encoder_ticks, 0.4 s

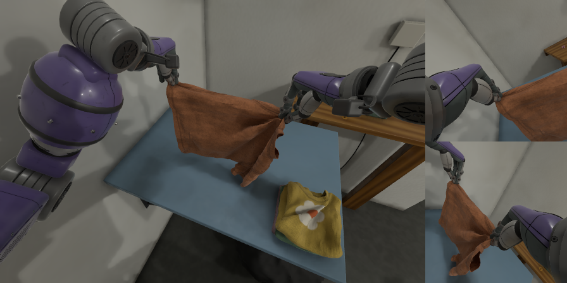R joints 95 60 -67 131 52 -62 56, 485 -103 284, 20 22 -95, 90 34 27, 0, tips 14 37 124, 21 48 125, 6 49 125, -13 47 122. L joints 67 31 -24 124 23 -98 35, 551 165 307, 32 -1 -95, -95 2 -32, 0, tips 14 -44 124, 21 -49 125, 4 -51 126, -13 -47 122. Torso joints 460. Base. Head 8 48. Camera 151 11 545, 66 9 -74, 14 -99 0
3130,2729,1285,3539,2642,1345,2689,0,14,37,124,21,48,125,6,49,125,-13,47,122,2809,2398,1775,3454,2311,937,2446,0,14,-44,124,21,-49,125,4,-51,126,-13,-47,122,460,0,0,2048,2139,2593

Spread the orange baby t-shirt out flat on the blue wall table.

3154,2734,1292,3544,2713,1338,2638,0,21,80,98,18,22,110,5,36,118,-13,47,122,2797,2406,1782,3485,2318,904,2456,0,21,-85,98,18,-24,112,5,-36,118,-13,-47,122,460,0,0,2048,2139,2593
